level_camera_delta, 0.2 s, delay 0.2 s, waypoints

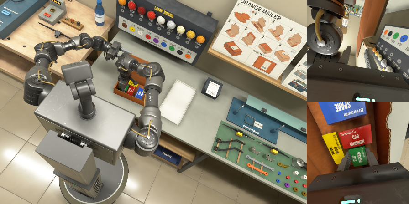R 51 1343 793, 7 100 -5, -36 -2 -93, 44. L 49 1118 890, 93 0 -35, 35 1 93, 40. Base. Camera 1369, 16 88 46, 98 -18 0

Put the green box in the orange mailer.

R500500499500500501511 L500500500500500500460 B500500500
